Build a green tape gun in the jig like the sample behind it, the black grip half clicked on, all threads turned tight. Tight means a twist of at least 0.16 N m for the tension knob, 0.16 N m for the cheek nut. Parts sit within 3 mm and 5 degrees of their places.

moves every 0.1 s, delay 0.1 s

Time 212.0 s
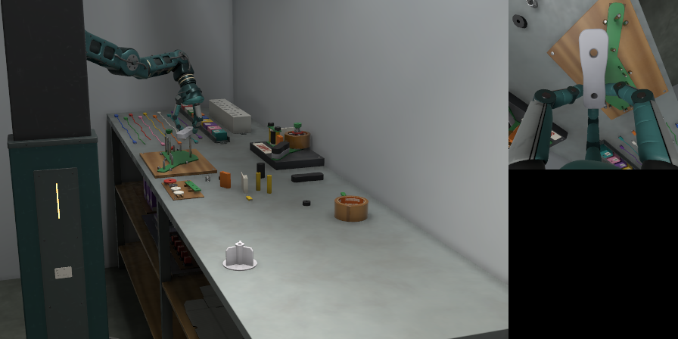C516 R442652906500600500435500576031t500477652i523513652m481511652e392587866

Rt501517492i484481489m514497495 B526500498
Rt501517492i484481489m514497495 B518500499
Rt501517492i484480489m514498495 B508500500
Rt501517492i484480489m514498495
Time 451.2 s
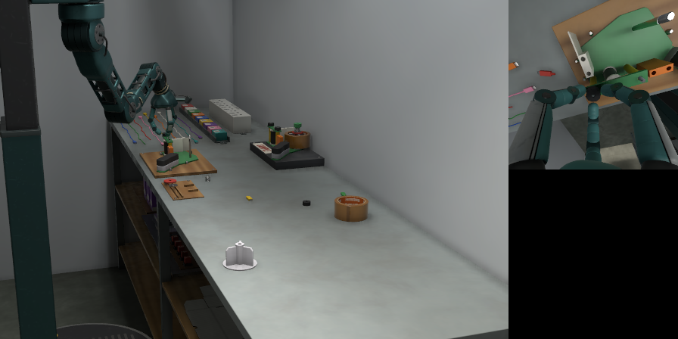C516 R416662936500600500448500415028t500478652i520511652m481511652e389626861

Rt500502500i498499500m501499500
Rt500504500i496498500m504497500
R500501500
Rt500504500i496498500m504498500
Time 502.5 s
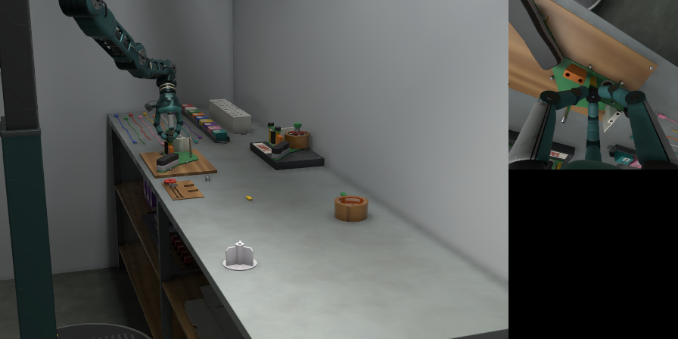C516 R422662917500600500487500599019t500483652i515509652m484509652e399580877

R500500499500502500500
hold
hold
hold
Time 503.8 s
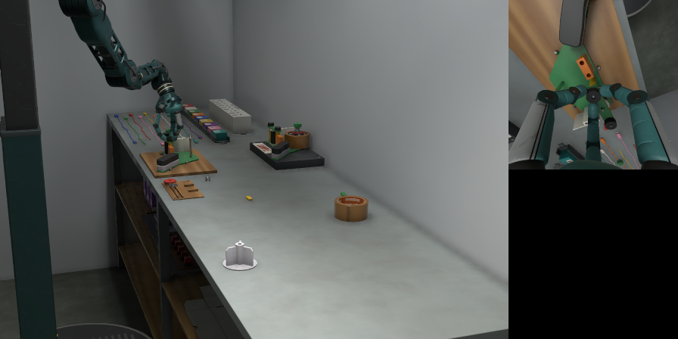C516 R422662917499600500411499546026t500479653i518511652m481511653e389600862

R500499500501444500500
R500500500501444500500t500499500m500500501
R501500500501445499500i501500500m499500501
R500500500500448499500
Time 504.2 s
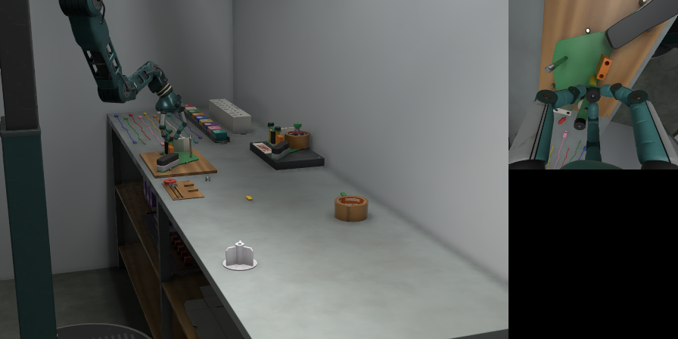C516 R422662917499600500405499468027t500478653i519511652m481511653e386609849

R500500499500455499500
R500500499501473500500
R501500500501490500500
R500501500500498500500
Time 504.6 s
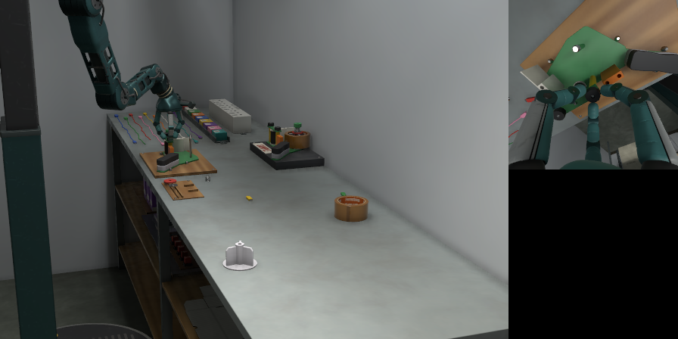C516 R422662917500600500427500431028t500478653i519511652m481511653e387611843

hold
hold
Rt500504500i498499500m503498500
Rt500506500i496498500m505497500
R500500500
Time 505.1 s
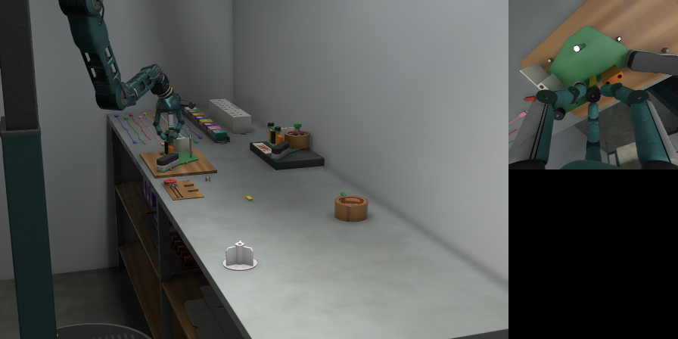C516 R422662917500600500428500431025t500480653i518511652m482510653e387611843

Rt500501499i496498500m505497499
Rt500503498i498499499m504498498
Rt500507497i494496497m508496496
Rt500511496i490494495m511494494
Ri489494495m512493494
hold
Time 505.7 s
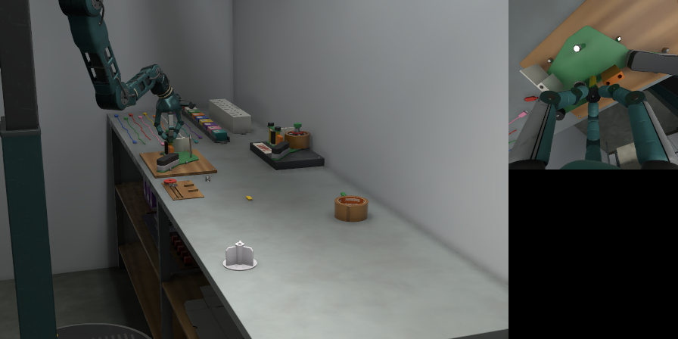C516 R422662917500600500427500431019t500482653i515509652m485509653e387611843

Ri490494495
R501500500500503500500
R501500500500516500500
R501499500500532500500
R501499500500545500500
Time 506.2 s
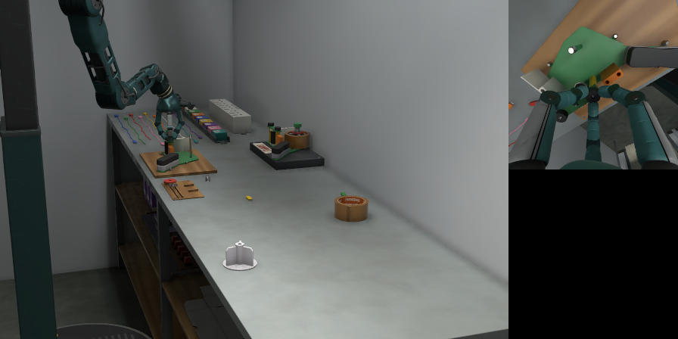C516 R422662917500600500414500449019t500482653i515509652m485509653e386610846

R501499500500552500500
R501499499499555500500
R501499499499556500500
R500500499500556500500
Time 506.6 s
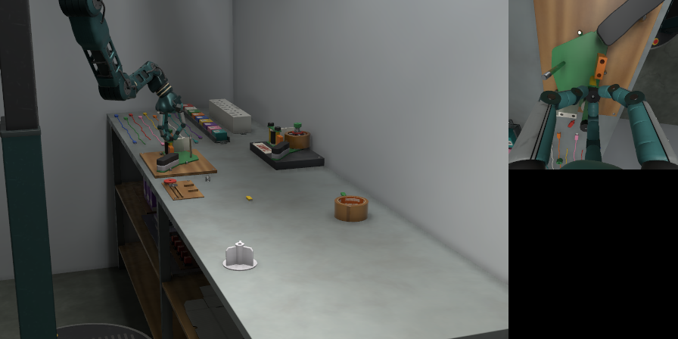C516 R422662917499600500403500524019t500482653i515509652m484509653e388603858

R500500498500556500500
R500499498500556500500
R500499499499555500500
R500500500499551501500
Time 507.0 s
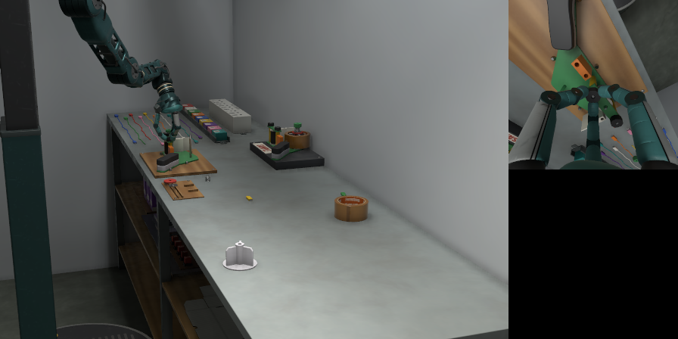C516 R422662917500600500450500586019t500483653i515509652m485509653e393591870

R501500501500545501500
R500500500500529501500
hold
hold
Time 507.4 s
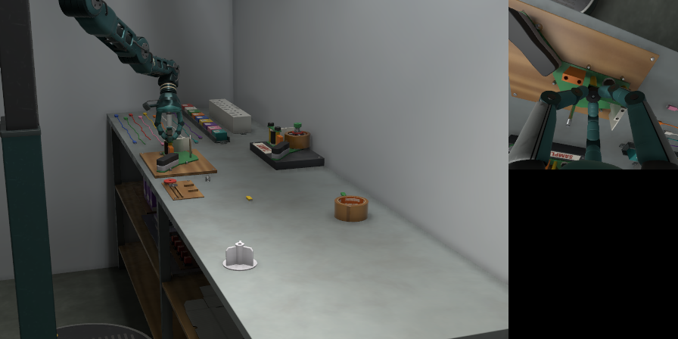C516 R422662917500600499491501600019t500483653i516509652m485509653e399579878

hold
R500500500501500500500t500508496i492495495m509494495
R500500499501497500500t500503499i497498499m503498499
R500500499501483500500t500499500i501500500m499500500
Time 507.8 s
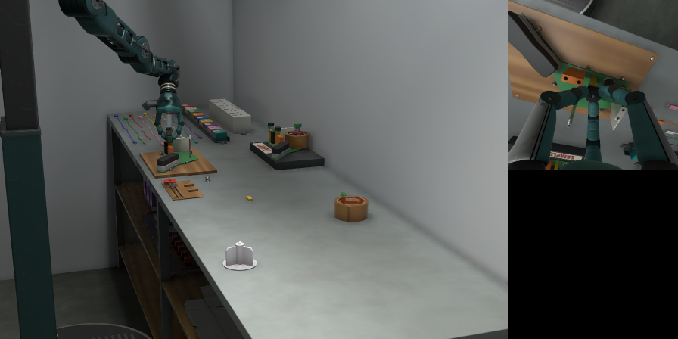C516 R422662917500600500490500599020t500482653i516509652m484509653e399580877

R500499499501467500500t500499500
R500499499501455500500t500498500i501501500m499501500
R501500500501448500500t500498500m498501500
R500500500500445500500t500497500i502501500m497502500
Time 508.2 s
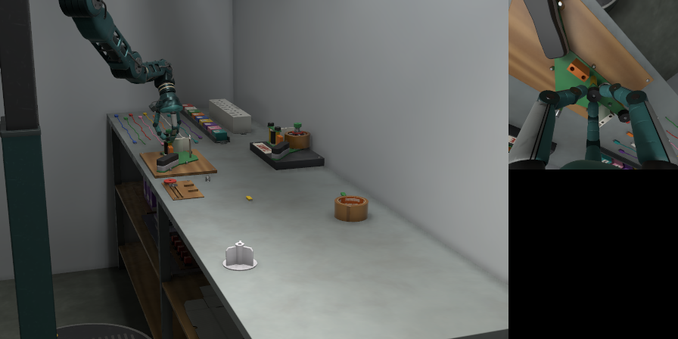C516 R422662917499600501436499577024t500480653i518510653m483510653e392594868

R500500500500444499500
R500500501500444499500
R500500501500444499500
R500500501500444500500m500500499
